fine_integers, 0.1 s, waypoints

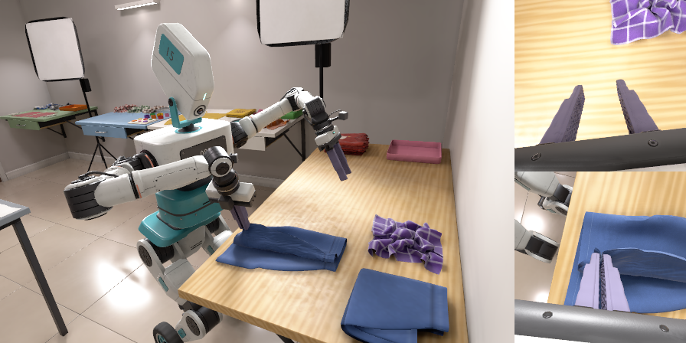R 390 -81 861, -11 36 -93, 95 32 0, 4. L 520 310 911, 42 9 -90, 24 -97 2, 49. Base. Camera 1001 -646 1369, -64 67 -38, 75 66 -8
39022,-8103,86142,-16443,-22850,-3238,442,51974,31000,91104,-30070,-3783,-6776,4861,0,0,0

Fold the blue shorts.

39270,-8672,86129,-16140,-22284,-3704,604,51979,30997,91112,-30060,-3785,-6774,4861,15,0,1
